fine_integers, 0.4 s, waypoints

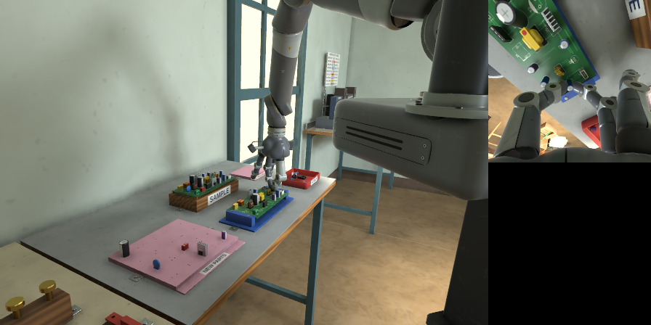R 672 67 52, 5 1 -100, 99 12 5, 6, tips 0 -15 175, 30 103 174, 0 14 177, -30 94 176. Base. Camera -321 455 419, 93 -26 -26, -27 -96 1
67172,6670,5204,20700,23243,564,564,0,-1495,17488,3035,10254,17365,0,1399,17726,-3034,9409,17606,0,0,0

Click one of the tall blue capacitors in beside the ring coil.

67157,6689,5513,20697,23242,572,0,0,616,16480,3034,10865,16973,0,-2193,15726,-3034,9420,17598,19,1,4
